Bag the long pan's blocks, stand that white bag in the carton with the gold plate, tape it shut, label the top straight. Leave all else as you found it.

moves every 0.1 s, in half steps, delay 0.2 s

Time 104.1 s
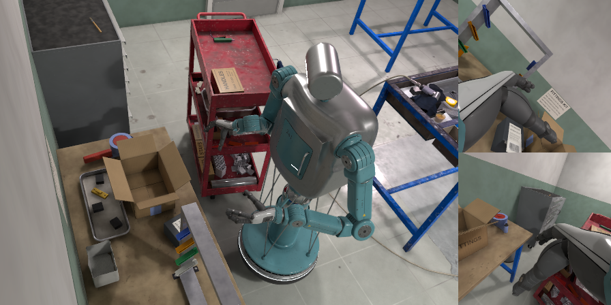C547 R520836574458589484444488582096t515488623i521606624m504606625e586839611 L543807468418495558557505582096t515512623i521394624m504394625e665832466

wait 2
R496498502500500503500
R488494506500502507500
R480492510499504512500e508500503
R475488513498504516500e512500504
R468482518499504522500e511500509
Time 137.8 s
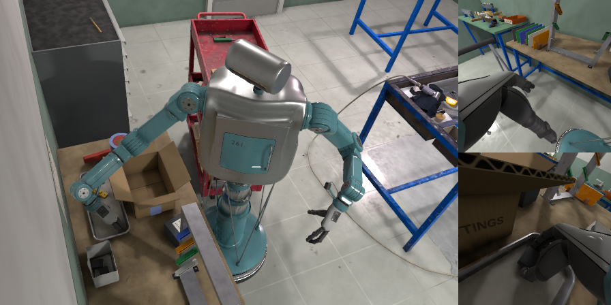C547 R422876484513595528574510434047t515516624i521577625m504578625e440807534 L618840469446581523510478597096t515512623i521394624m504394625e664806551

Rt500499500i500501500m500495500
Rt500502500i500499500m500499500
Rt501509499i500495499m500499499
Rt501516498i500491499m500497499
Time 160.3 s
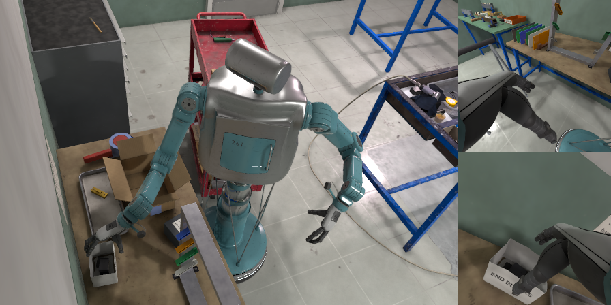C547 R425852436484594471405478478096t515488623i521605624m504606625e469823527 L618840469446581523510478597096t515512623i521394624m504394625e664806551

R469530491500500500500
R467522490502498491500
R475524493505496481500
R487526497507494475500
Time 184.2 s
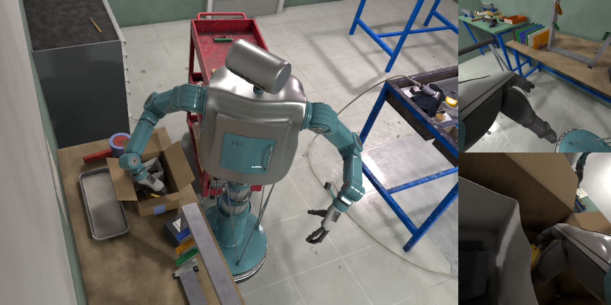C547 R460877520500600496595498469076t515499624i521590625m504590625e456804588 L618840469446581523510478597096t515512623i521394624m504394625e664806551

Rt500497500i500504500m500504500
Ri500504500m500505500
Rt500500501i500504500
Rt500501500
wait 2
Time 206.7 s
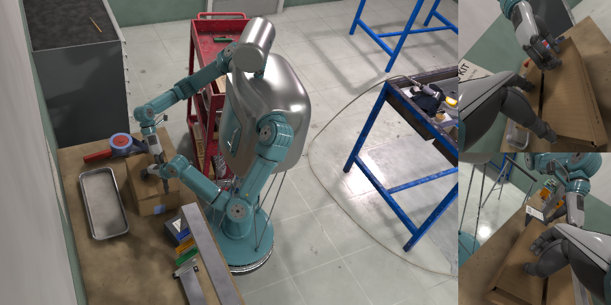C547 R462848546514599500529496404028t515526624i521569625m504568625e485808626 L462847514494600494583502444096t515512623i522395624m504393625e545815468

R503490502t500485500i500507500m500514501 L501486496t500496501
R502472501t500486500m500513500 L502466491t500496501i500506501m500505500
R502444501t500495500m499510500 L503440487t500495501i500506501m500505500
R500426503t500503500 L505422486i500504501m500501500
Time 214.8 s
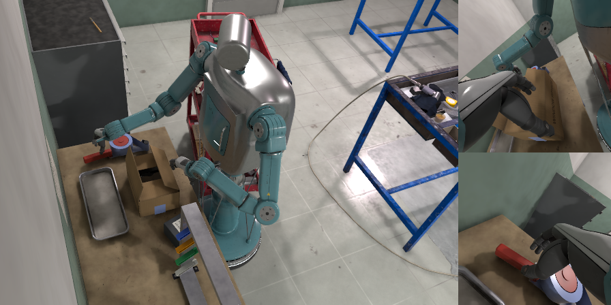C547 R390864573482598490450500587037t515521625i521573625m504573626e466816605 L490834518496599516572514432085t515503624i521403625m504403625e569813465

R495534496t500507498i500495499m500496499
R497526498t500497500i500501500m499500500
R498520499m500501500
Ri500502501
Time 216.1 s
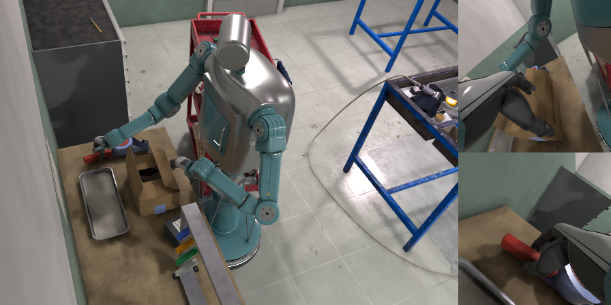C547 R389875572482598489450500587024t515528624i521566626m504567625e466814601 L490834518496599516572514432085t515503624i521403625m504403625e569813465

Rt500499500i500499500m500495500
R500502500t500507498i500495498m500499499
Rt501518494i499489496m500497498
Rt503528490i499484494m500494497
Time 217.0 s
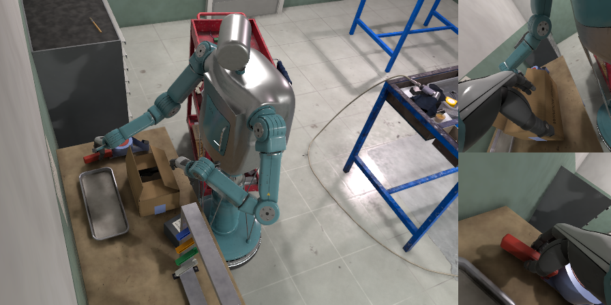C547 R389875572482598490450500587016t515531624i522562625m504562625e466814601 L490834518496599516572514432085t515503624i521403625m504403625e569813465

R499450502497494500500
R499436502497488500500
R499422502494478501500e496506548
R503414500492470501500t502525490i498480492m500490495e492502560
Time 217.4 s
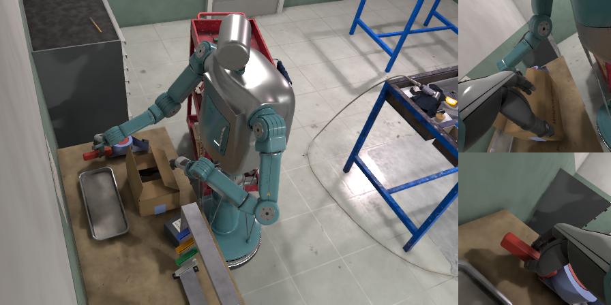C547 R389869572482598488449501586016t516532624i522562626m504563626e466815603 L490834518496599516572514432085t515503624i521403625m504403625e569813465

R504412498492464501500e489498557
R505414496494462501500
R504416495497462498500
R503418492500462497500
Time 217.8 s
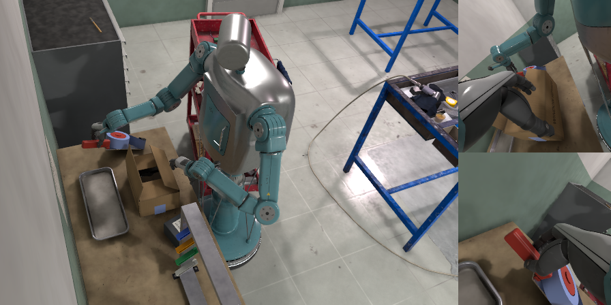C547 R390852572485597479433505574016t516532624i520563626m503563625e465816614 L490834518496599516572514432085t515503624i521403625m504403625e569813465

R503422490500462497500
R503426490502462497500e465470523
R504428488504462495500e461466521
R505432486505464496500t501525491e464466510
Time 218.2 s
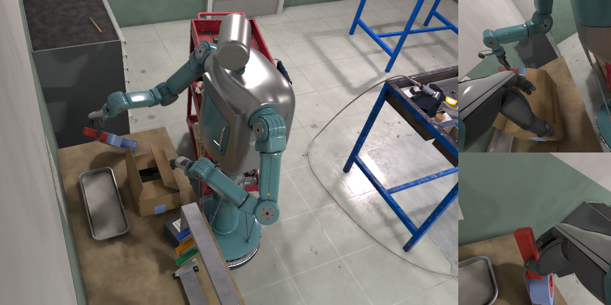C547 R391835570493596474415507552016t516532624i520563626m503563625e461813620 L490834518496599516572514432085t515503624i521403625m504403625e569813465

R508440483507464498500
R509446482511464499500
R510454477513464500500
R511462476512464501500
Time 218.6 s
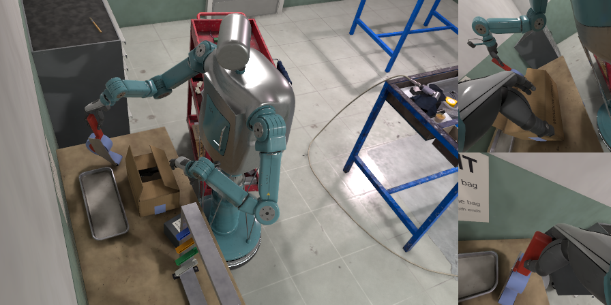C547 R392821567502597477404508527017t516531624i520562625m503563625e454807623 L490834518496599516572514432085t515503624i521403625m504403625e569813465

R514468475513466503500
R515472474515466504500
R516476472516466505500
R516480472516468505500
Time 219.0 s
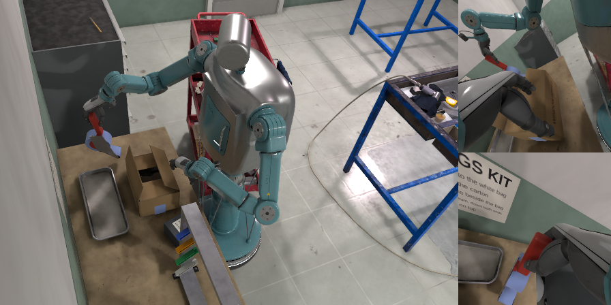C547 R395813562506599488400506501016t515530624i520561625m503563625e450802622 L490834518496599516572514432085t515503624i521403625m504403625e569813465

R518484471518468506500
R518486471518468506500t501527489i500482493
R519486469518468506500
R520486467517468508500
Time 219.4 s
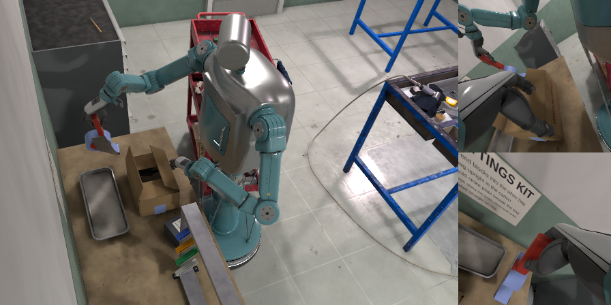C547 R398809557503600501403503477017t515530624i520561625m503563625e447798619 L490834518496599516572514432085t515503624i521403625m504403625e569813465

R522488464517468511500
R525488464517468511500
R526490462517468511500
R528492461517468513500
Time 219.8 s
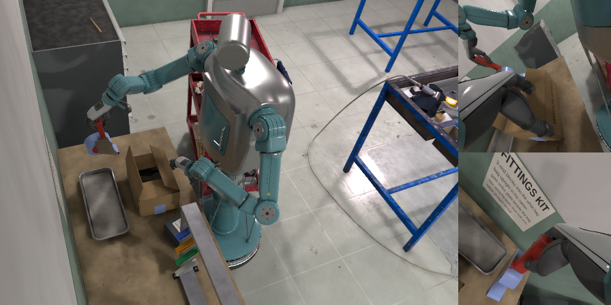C547 R402807550495599514411502455016t515531624i521561625m503563625e445795615 L490834518496599516572514432085t515503624i521403625m504403625e569813465

R530494458515468517500
R532494454515470517500
R535496451514472518500
R537498448513472520500t501526490
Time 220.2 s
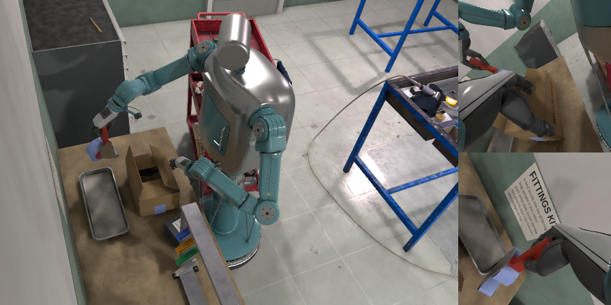C547 R408806542481595524424501435016t515531624i521561625m503563625e444793610 L490834518496599516572514432085t515503624i521403625m504403625e569813465

R539498449513470523500
R539498449513470523500
R539500449511472521500
R538500451513472520500e501488473
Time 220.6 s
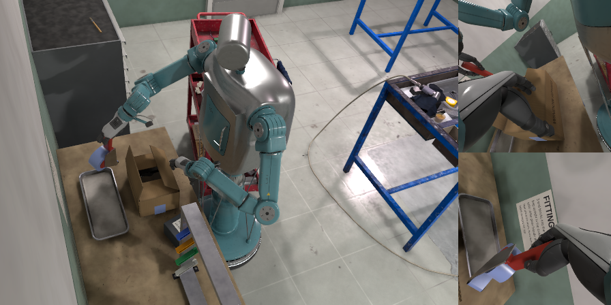C547 R416805530459587527442498418016t515531624i521561625m503563625e445792602 L490834518496599516572514432085t515503624i521403625m504403625e569813465

R538500451513472520500
R534500456511474519500
R526498467508480516500
R516498479506488509500
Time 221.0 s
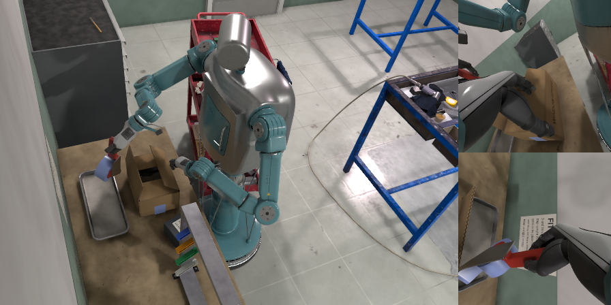C547 R422805521444579525458499409016t515531624i521561625m503563625e445790598 L490834518496599516572514432085t515503624i521403625m504403625e569813465

R509500489502494504500
hold
hold
hold
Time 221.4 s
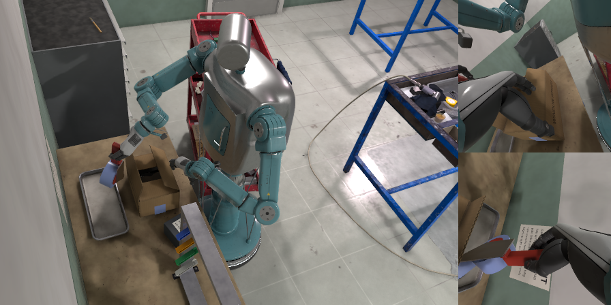C547 R425805515436573522468500405016t515531624i521561625m503563625e446789594 L490834518496599516572514432085t515503624i521403625m504403625e569813465

R491496496498502496500
R480496487496504492500
R463496472492508484500
R449498461490510477500
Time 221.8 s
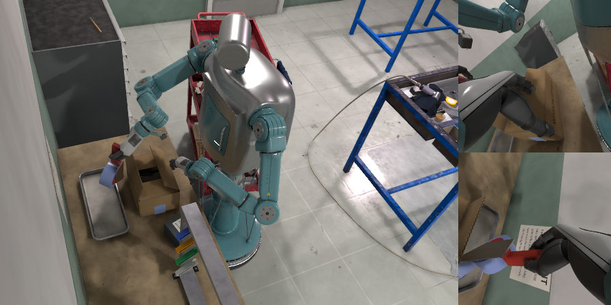C547 R425805515437574522468500405016t515531624i521561625m503563625e446789594 L490834518496599516572514432085t515503624i521403625m504403625e569813465

R446496461488512473500
R454496465488512470500
R465496470485510471500
R472498474483510469500
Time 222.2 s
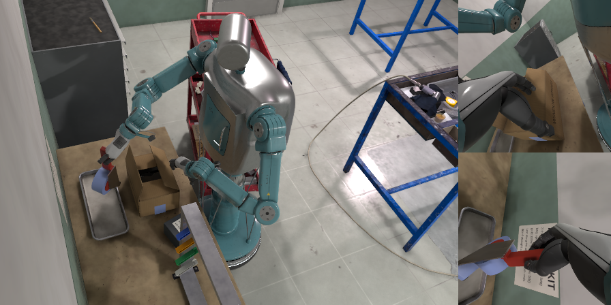C547 R414806507454586520460500409016t514531624i521561625m503563625e447785587 L490834518496599516572514432085t515503624i521403625m504403625e569813465

R479498479483510469500
R485498483482510471500
R490498487482510471500
R493500487483510469500
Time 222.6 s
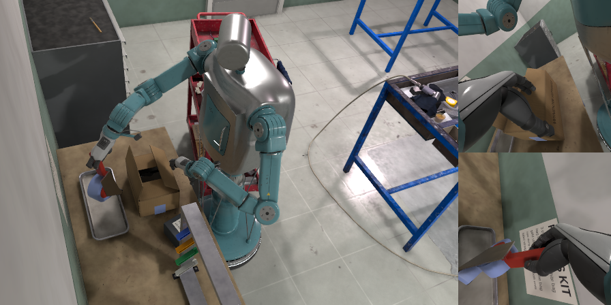C547 R410806502474596514453500412016t514531624i521561625m503563625e448783583 L490834518496599516572514432085t515503624i521403625m504403625e569813465

R493498487485508471500
R494498488483508469500
R496500489483510469500
R496500489482510471500
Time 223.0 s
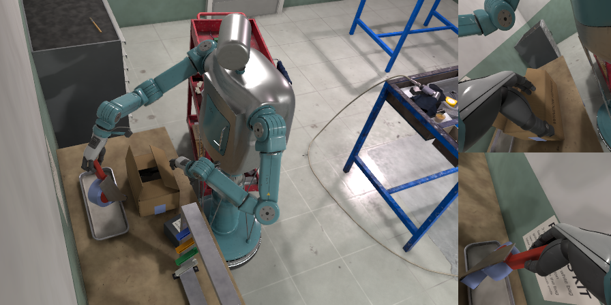C547 R409807498496600503447501415016t514531624i521561625m503563624e448781581 L490834518496599516572514432085t515503624i521403625m504403625e569813465

R494500491482510471500
R494500491483508472500
R496500492489506479500e496488499
R498498496493504487500e493490502
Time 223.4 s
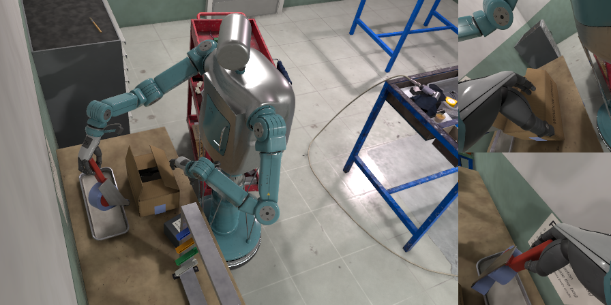C547 R408807496518598490442503419016t513531624i521561625m503563624e449780580 L490834518496599516572514432085t515503624i521403625m504403625e569813465

R498498499
hold
Rt505526490
hold
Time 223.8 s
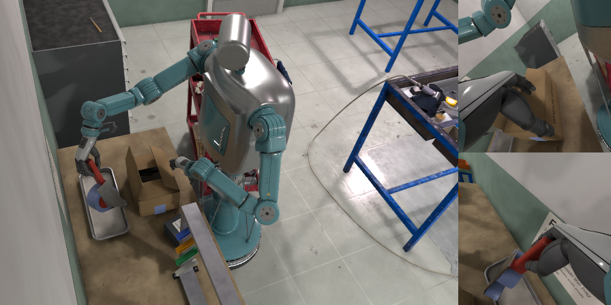C547 R408808494529594484439505421016t513531624i521561625m503563624e448778579 L490834518496599516572514432085t515503624i521403625m504403625e569813465

Rt506530488i499479492m501489496 L499500502t500502500i500498500m500498500
R506496499499498502500t506535484i499476489m501488495 L492496507500494500500t500507499i500493500m500492500
R512494497495494506500i499475489 L482492517500488503500t500508499i500492499m500491500
R519494495491492511500t506536483m501488495 L467484530504480505500
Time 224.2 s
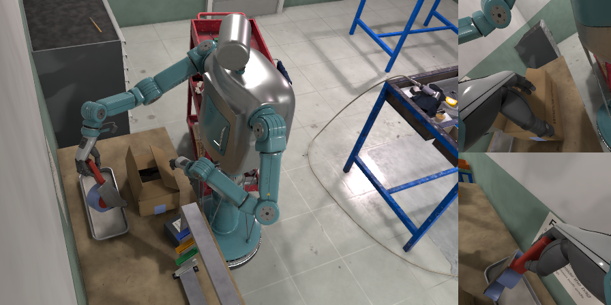C547 R408808494528595484439505421016t513531624i520562626m504563624e448779579 L490834518496599516572514432086t515504624i521402625m504403625e569813465

R525492494492490514500 L452476539504470505500
R527492491491488516500 L445474546504466505500
R527492491491486516500t509537482m500487494 L442474549502464507500
R529492492491486516500 L441476548502462507500
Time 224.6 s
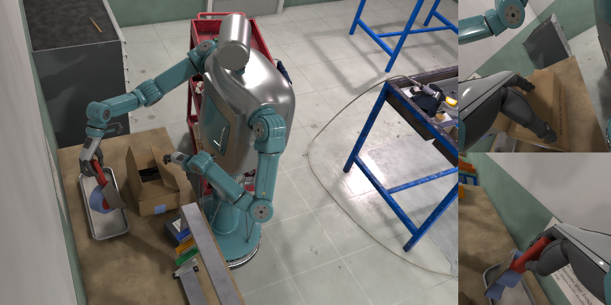C547 R412807493521596481445495417016t512531624i526559625m505563625e449785582 L481830525490598517583517447096t515512623i521398625m504394625e561819475

R529492492489486514500 L438478545504462505500
R527492491489486514500 L434484543502462501500e434510563
R527494491491488516500t511537483i493477489m500486494 L431490540500462500500e423494542
R527492491489488517500 L429496534500464497500e422486536
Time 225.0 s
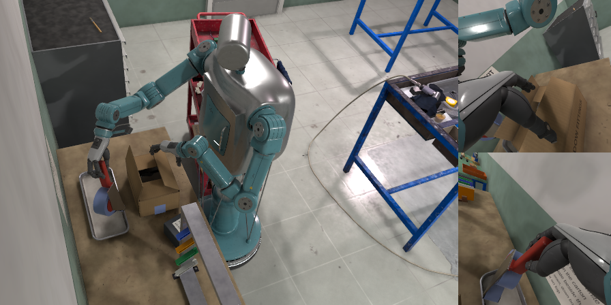C547 R417806491513596476454485413015t512531624i527559625m505563625e450789585 L469826534483597516592521468096t515512623i521398625m504394625e551824487

R527494491491486516500 L427502530499464494500e428484551
R526492492491486516500 L430504529499464492500e432480556
R528492493489488517500 L434504527499468492500e431472540
R529492492489488517500 L450504519499476494500e446474521
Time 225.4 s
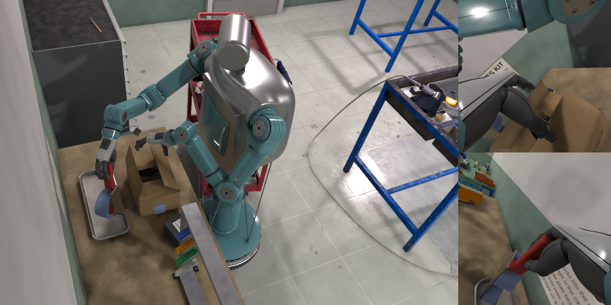C547 R424805488503595470466473410016t514530624i523560626m504562625e452794587 L452825542483598510598517498096t515512623i521398625m504394625e531820500

R527494491489488514500 L469502511500484497500e466480509
R522494491490488513500 L486502505500492500500
R516494495493492510500t509538482i497475488
R508496499496496505500 L500500500
